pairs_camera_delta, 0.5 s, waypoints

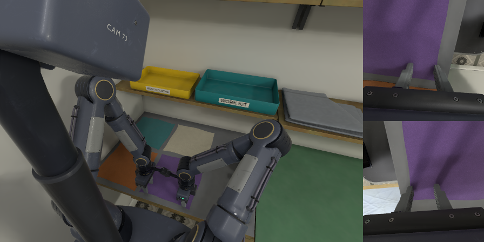R 18 352 847, -1 78 62, 32 -58 74, 40. L -159 309 897, -1 78 62, -33 59 -74, 40. Base. Camera 819, 1 -78 -62

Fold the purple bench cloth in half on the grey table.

R: position x=+0 y=+5 z=+3 rotation rx=-0.1 ry=+0.0 rz=+0.0 grip=-5 | L: position x=+0 y=+5 z=+3 grip=-6 | base forward=+0 left=+0 turn_left=+0.0
